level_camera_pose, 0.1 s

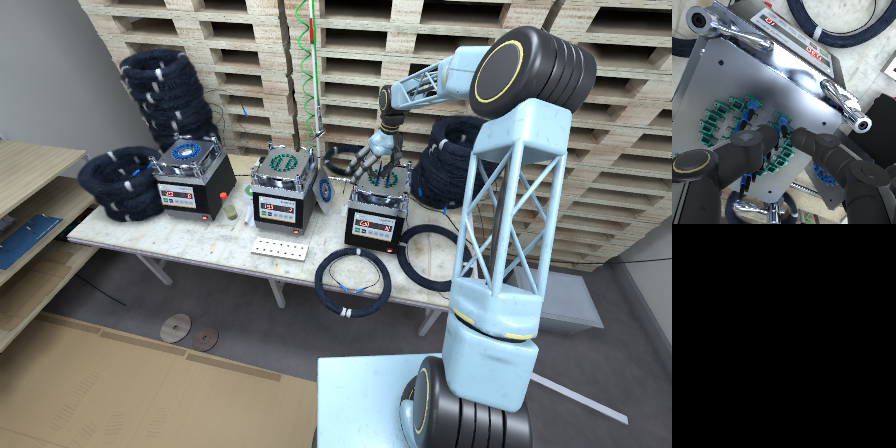R 162 652 807, -7 100 -1, -96 -7 -26, 11, tips 0 -18 175, 30 112 167, 0 16 178, -30 112 166. Base. Head -2 50. Camera 989, 0 76 65, 100 0 0
R540663452493600499404493474011t500500500i500500500m500500500r500500500 B500500500 E500500

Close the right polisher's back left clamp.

R541656453494600499402494480012i500510493m500501501r500510493
